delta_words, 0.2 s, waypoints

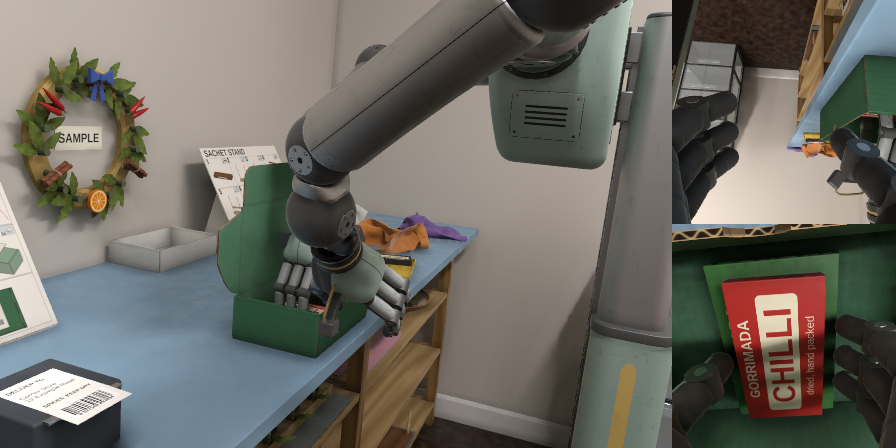R -28 351 1047, 0 100 0, -39 0 -92, 72, tips 0 -46 145, 23 44 147, 0 43 147, -23 44 147. L 61 265 806, 29 67 68, -92 0 39, 65, tips 0 43 145, 23 -40 147, 0 -40 147, -23 -41 147. Base. Camera 391, 2 18 98, 100 -8 0

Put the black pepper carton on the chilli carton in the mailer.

R right 2 up 33 open 1t500500500i500500500m500500500r500500500 L right 0 tipaway 0 close 1t500500500i500500500m500500500r500500500 B499500500
